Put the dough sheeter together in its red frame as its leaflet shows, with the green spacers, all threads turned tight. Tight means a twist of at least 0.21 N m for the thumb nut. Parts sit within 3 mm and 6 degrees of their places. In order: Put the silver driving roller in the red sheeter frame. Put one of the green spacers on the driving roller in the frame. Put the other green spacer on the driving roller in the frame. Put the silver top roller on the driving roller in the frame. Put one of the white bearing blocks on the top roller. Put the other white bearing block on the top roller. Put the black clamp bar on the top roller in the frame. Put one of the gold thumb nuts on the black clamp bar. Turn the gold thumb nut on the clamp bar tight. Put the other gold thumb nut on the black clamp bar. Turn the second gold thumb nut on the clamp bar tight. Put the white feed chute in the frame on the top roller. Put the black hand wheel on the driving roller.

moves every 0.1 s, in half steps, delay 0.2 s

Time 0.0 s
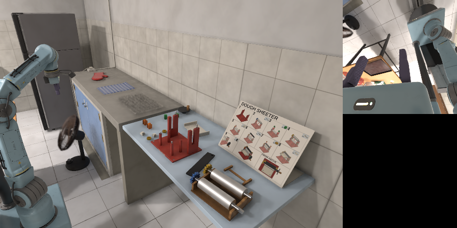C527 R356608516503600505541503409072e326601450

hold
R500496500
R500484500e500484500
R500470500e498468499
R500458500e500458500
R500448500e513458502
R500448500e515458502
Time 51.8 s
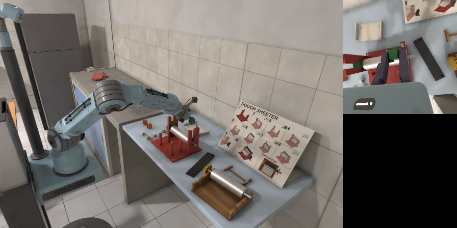C527 R535640501565564541554499416021e448576429

hold
hold
hold
R500508500
R500518500500502500500
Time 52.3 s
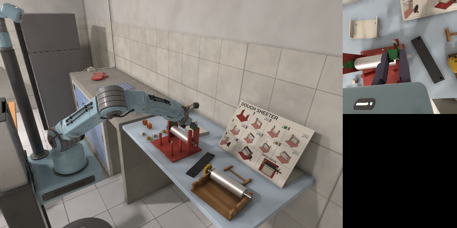C527 R536646500564564543556500417021e450580426

R500528500
R500536500
R502544499
R502552499
R502554499e525554478
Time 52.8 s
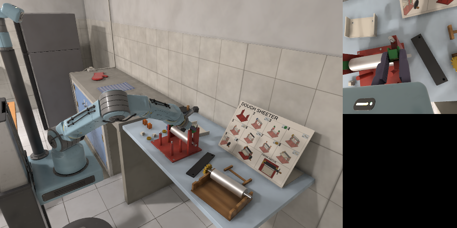C527 R536652500564564542555500416021e453584426

R502552499
R500540500
R501526502
R501512502
hold
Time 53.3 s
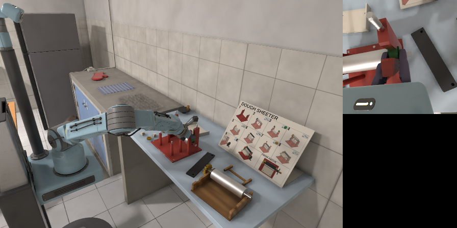C527 R536665499565564542555500416021e458596421

hold
R500502500500500500540
R500502500500500500540
R501502502500500500540
R501500502500500500540
R501500502500498500530
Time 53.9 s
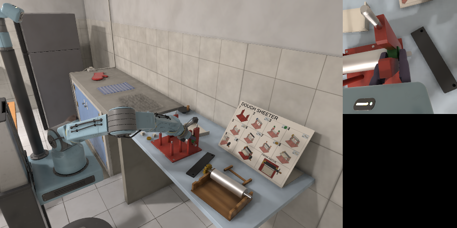C527 R536666499565564542555499416028e459598421

hold
R498502501500500500500
hold
R498498499
R486484488
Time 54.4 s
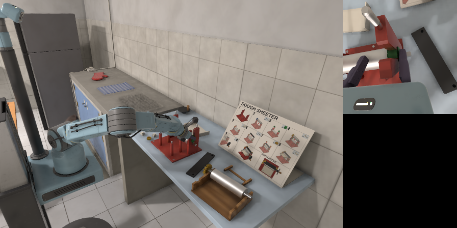C527 R536666500565563542555500417070e459598421

R472468475
R458456465
R455450461501502502500
R468448449506508507500e441444476
R487450437512514513500e440444482
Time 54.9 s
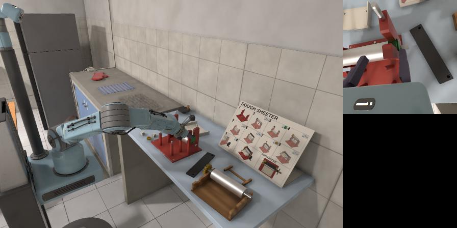C527 R530660495565563542555500416070e453591417

R508464437515516516500e458464485
R521476444518518518500e479500473
R530486447518518518500e494538454
R531488445516518518500e500550450
R539492428520526523500e502558449
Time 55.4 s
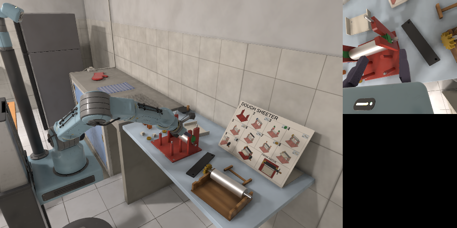C527 R528649480562566542544515411070e440581411

R551496405526534530500
R557500397528536531500
R556502395528536531500
R554516400528538531500
R551536405526542532500
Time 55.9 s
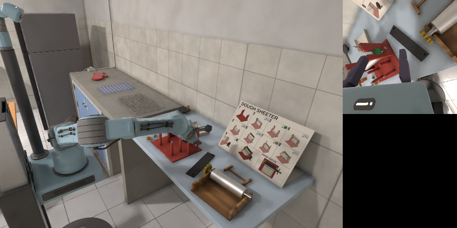C527 R541647455556572541509544411070e442600397

R546560415524544532500
R538576430524542530500e532560503
R532588440522540531500
R528590446519538530500
R521574458515532523500
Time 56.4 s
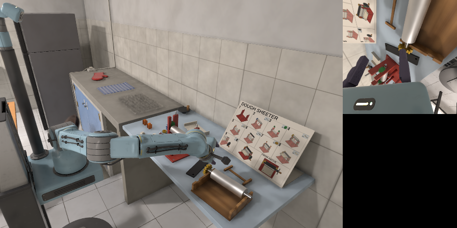C527 R551658434550576540467560427070e448611397

R514554471511522516500
R508532485506512507500
R503512497
hold
hold
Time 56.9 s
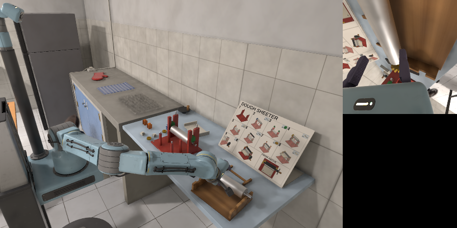C527 R556676424545580540440560448070e454623399

R508512506
R516524512
R522534516501500502500
R522534516
R520530517
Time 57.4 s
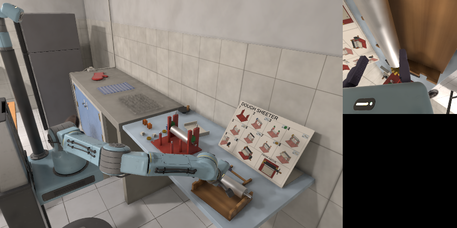C527 R558678425546580540440560448070e455624401

R517526516
R517524514
R514524512
R509516508
hold
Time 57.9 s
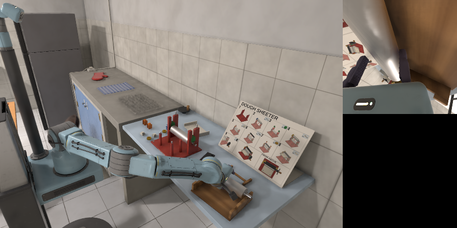C527 R563686429545580540439560448070e461631407

hold
hold
R500500500500500500460
R500498500500500500460
R500500500500500500460
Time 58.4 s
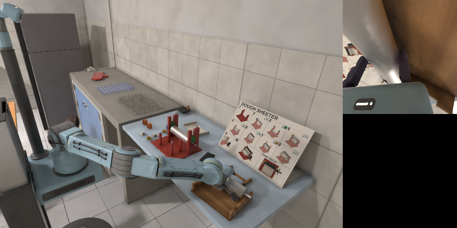C527 R564688430545580540439560448070e462632408

R500500500500500500460
R500502500500500500460
R500502500500500500490
R500494500500500500490
R500482500500500500490
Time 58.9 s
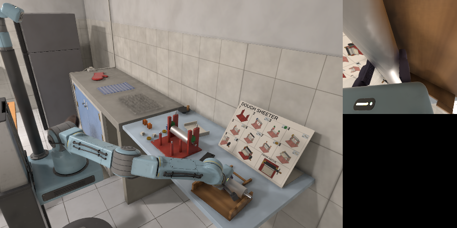C527 R564688430545580540440560448049e462632408

R500466500
R500450500
R498450499
R498458499
R500472500e497494497
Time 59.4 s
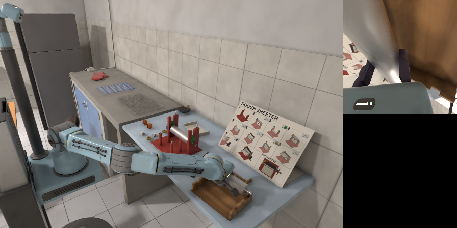C527 R564682430545580540439560448049e462629408

R500486500e499502496
hold
hold
hold
R494472508
R489442518500502500500
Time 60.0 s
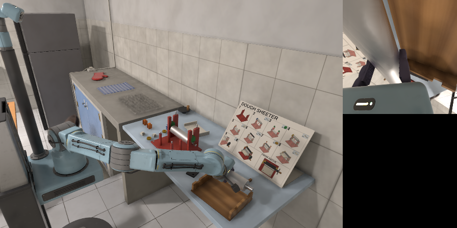C527 R564677430545580540439560448049e461626408

R485412525498502501500
R482402530497502503500
R479396535497502503500
R476396538499504502500
R475396541499504502500
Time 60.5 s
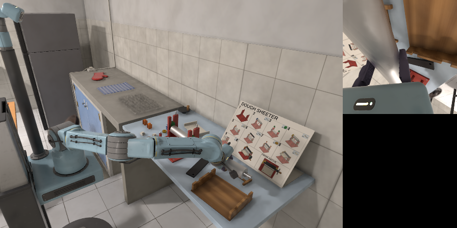C527 R562662435544581538438558448049e459614409

R475400543499502502500e484436524
R474402547499502502500e485440527
R473406548497502503500e484440532
R469408555497504503500e481438535
R463418563497504503500
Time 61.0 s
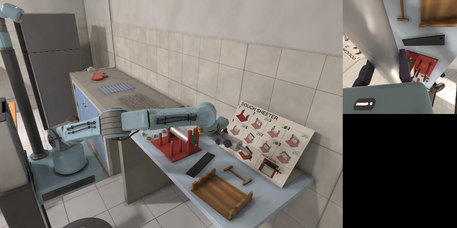C527 R555635447542584535435555448049e454595415

R456442576497502503500
R451468588499502502500
R448486593499502502500
R446494593499502502500e483464528
R446496593499502502500e486468531
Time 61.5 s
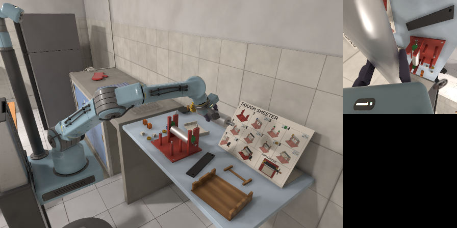C527 R545618466540586531431551448049e448579424

R447498595499502502500e488468537
R446504593499502502500
R448516591499502502500
R451534586499502502500
R455550580499502502500
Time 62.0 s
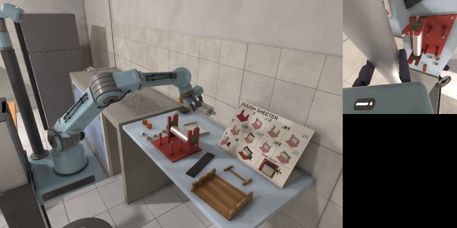C527 R531618492538588528428547448049e444570434

R459566573499502502500
R461572566499502502500e522508537
R463576559499502502500
R469576551499502502500
R479568534
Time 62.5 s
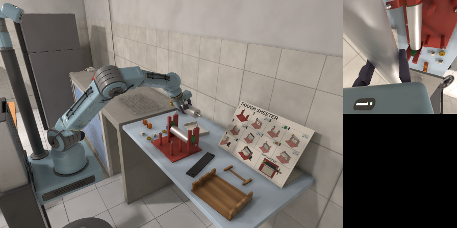C527 R520634514535590525426543449049e447568445

R488556516500500500500
R497530503
hold
hold
hold
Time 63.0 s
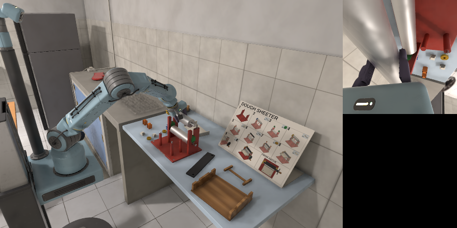C527 R515651522533591524424541449049e452572452

R499496498
R501498496
R501504496
R499512498
R498514501
R498514501
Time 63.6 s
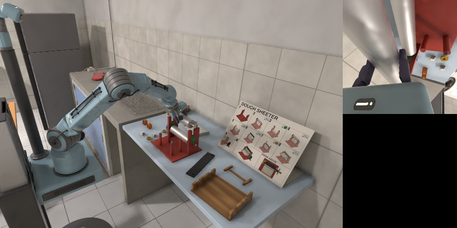C527 R515652521534591524424541449049e452572452

R500514500
R500516500
R500516500501500498500
R498516501
R498524499e512514498
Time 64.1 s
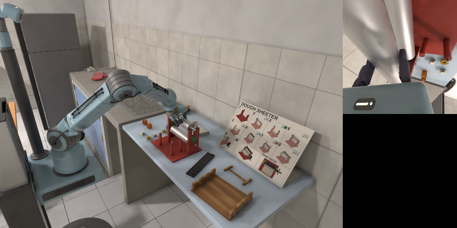C527 R515657521534591524424541449049e454574453

R499532498e516518499
R499528498e512514505
R498518501e508508506
R498508501e503504503
Re501500502
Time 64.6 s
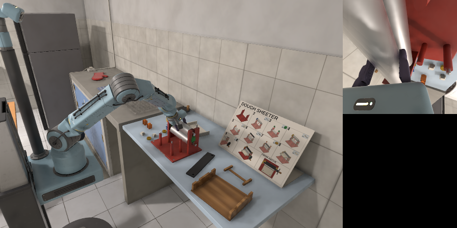C527 R515665521534591524424541450049e457577453

R500498500502500501500
R500498500
hold
hold
R500496500
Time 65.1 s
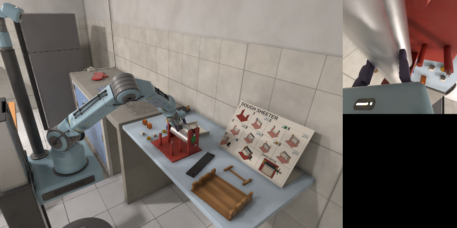C527 R515666522535591524425542449049e457577454

R498494501
hold
hold
R500498500
R500500500
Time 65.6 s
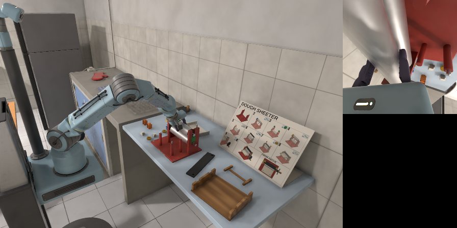C527 R515665522534591524424541450049e457577453

hold
hold
hold
R500494500
R500492500
R499492498
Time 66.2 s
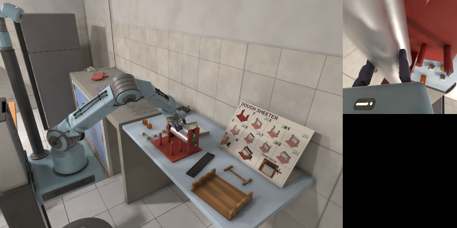C527 R515666522534591524424542450049e457578453

R499494498
R500498500
R500502500
hold
hold
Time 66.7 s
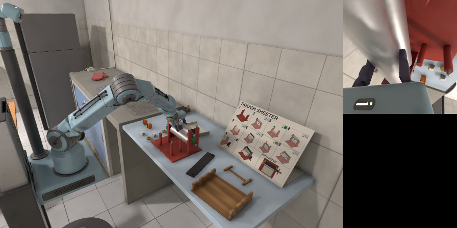C527 R515666522534591524424542450049e457577453

hold
hold
R500500500500500500510
hold
hold
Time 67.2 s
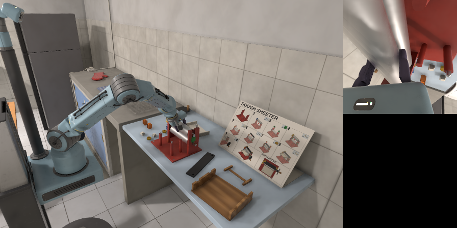C527 R515666521534591524424542450049e457578453

hold
R494490495
R484468488
R475444485
R470430484498500499500
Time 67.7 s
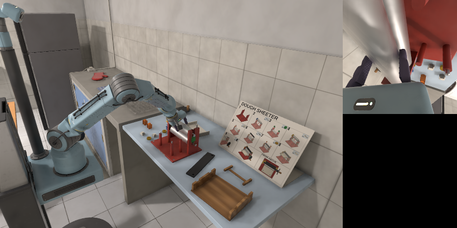C527 R514664521534591524424542450059e457577453

R459436504493502492500
R440452537485508484500
R427470564477510478500e443444596
R428484572472510477500e456464605
R431494569469512480500e469482607
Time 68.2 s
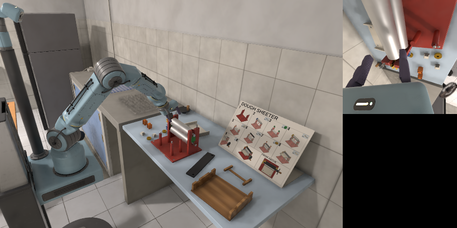C527 R502649524542589516426544449059e443563456

R432502566466512485500
R437510561464512492500
R445536552460514499500
R447568547454518506500
R453592539452518512500
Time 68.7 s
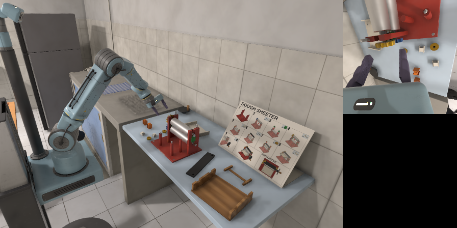C527 R485650541553583484426537444059e436559484

R459596531453518516500
R465584523460516514500e520590601
R475564516470512511500e513574571
R485538507483506505500
R495516504494502502500
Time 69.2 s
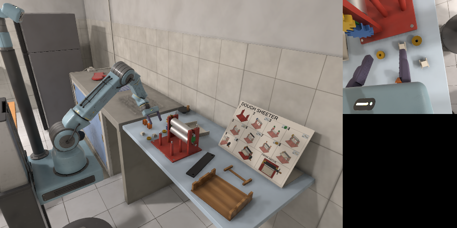C527 R473673550537574445415504448059e442580516

hold
hold
R505510494500500500460
R511520486
R515530481
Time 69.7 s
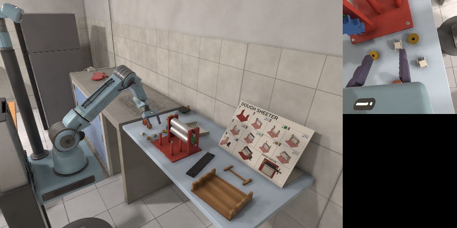C527 R472676551535572440414500450059e442586521

R515534481501498502500
R511534486
R505530490
R501524496
R502520499
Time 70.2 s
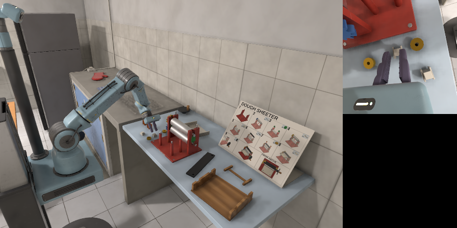C527 R476684546535572440414499449019e446589521

hold
R500504500
hold
hold
R500502500500500500490
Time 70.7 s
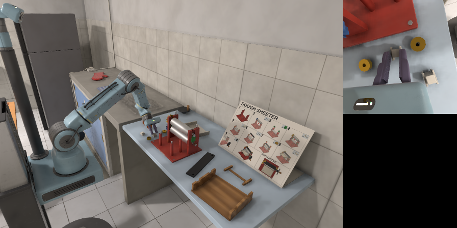C527 R476688546535572440414500449019e447592521

R500502500500500500490
R500502500500500500491
R500502500501500502492
R498502501501500502493
R498502499500500500493
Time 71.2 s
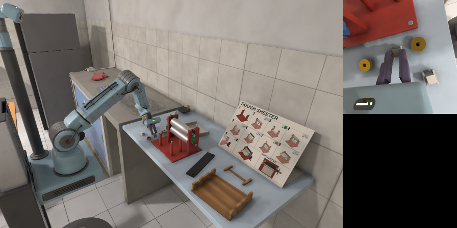C527 R476687546535572440414500449014e447592521

hold
R500494500
R500486500
R500474500e499486490
R500470500
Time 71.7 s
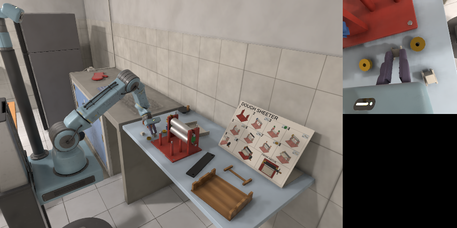C527 R476687546535572441414500449014e447591521

R500474500
R500482500
R502490499
R502496499
hold
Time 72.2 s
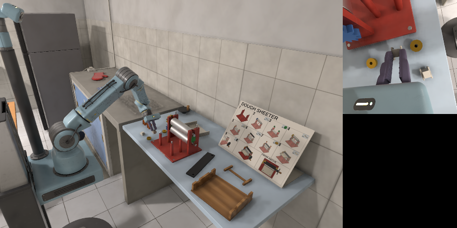C527 R476681546535572441414500449014e446587519

hold
R506474500500482500500
R513444500498462501500
R518416499498444501500
R523402499498432501500e460412430
R523396501500426500500e458412416
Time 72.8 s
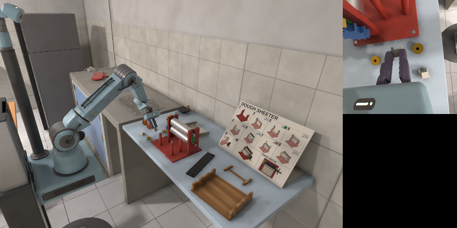C527 R477675546543572446422500438014e443581516

R525400501500426500500e457418411
R528406502500428500500e455428407
R535414498498428501500
R553442495498426501500
R572470489501426502500
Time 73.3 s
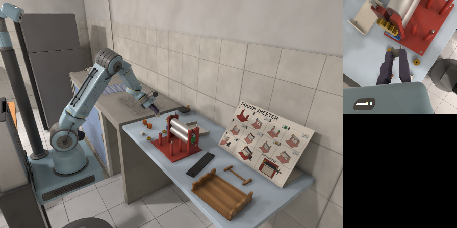C527 R484648546568572484478499403014e431559495

R587492482501426502500e531504416
R586504481501430502500e549520421
R564528485500450500500
R535544492502472499500
R514534498
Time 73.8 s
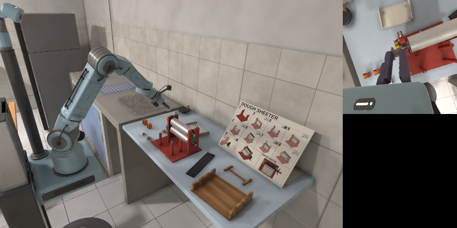C527 R502639543563572530544498410014e433556473

hold
R500502500500500500500
hold
hold
R501502502501500502500
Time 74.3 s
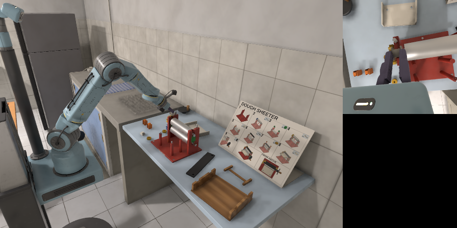C527 R507645542559571538556499417014e440560469

R501504502503498503500
R500512500506498505500
R500518500508500506500
R500520500508500506500
R500522500508500506500
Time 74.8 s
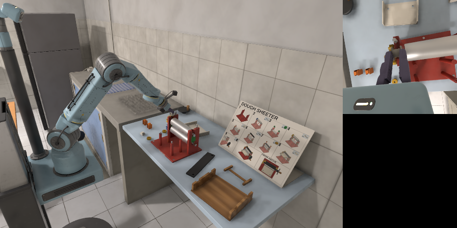C527 R507647542557572540556501417014e441561468

R502524499507500504500
R500522500506500505500
R502512499503500503500
R500504500502500501500
hold
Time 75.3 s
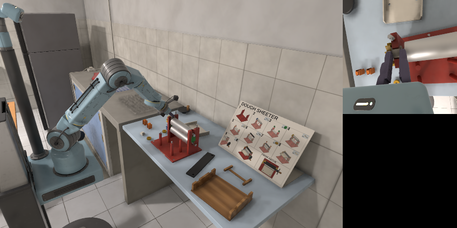C527 R507652542554571545556510418014e447566464

R500502500
hold
R500502500500500500513
hold
hold
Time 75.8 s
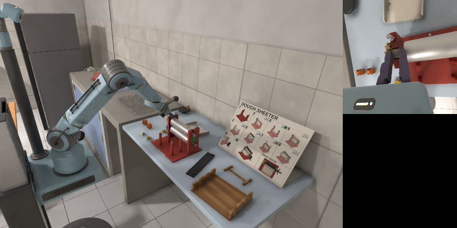C527 R507653542553571546556511418014e448567463

hold
R499498498
R493480490
R482462482500504500500
R453466491499520498500
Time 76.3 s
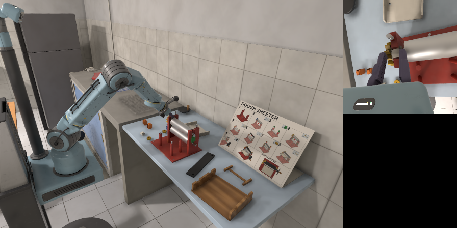C527 R507653541553571546556511418027e448566463

R429486509499540496500
R413500524498552494500
R407502532498558494500
R405502532496558493500
R405502532496558493500
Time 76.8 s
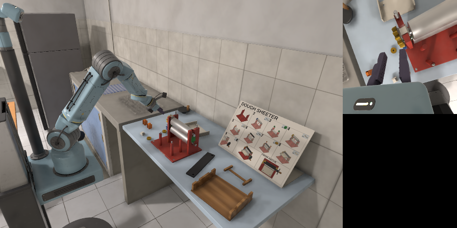C527 R491647543566570527529509405027e437558469

R409510529496560495500
R416526525495560497500e496532606
R425550522493562498500e510554612
R434572518493562498500e516570616
R443586513493560498500e519582611
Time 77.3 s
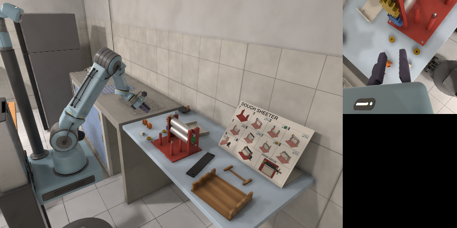C527 R467652550572568485475505403027e431560496

R449590511493558498500e520590603
R461580510495550497500
R469564507495538497500
R482536503498522499500
hold
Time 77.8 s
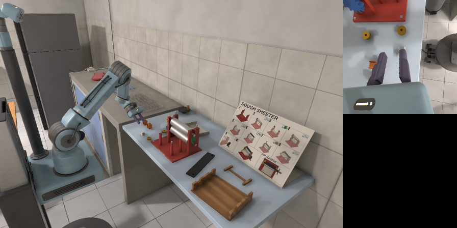C527 R454673554555565447430501429027e436581523

hold
R500500500
R500502500500500500492
R505508494
R512516490501500502500
